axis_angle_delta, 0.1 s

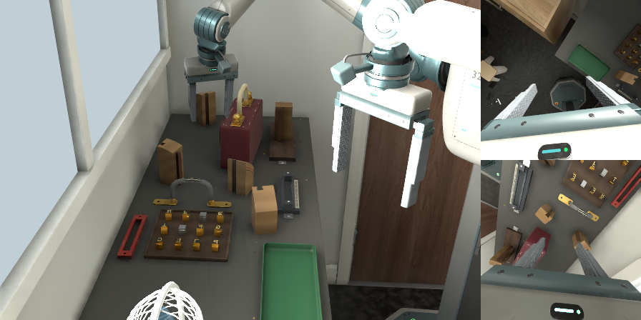R 454 -603 241, -10 -21 -97, 92 -40 -1, 80. L 588 30 377, 0 0 -100, 0 -100 0, 128. Base. Camera 1214 471 812, -55 -69 -48, -78 63 0

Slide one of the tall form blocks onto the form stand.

right position: 2.4 -4.8 -2.2; rotation: -0.21 0.02 0.98 26.8
left position: 0.0 0.0 0.0
base: 0.0 0.0 0.0
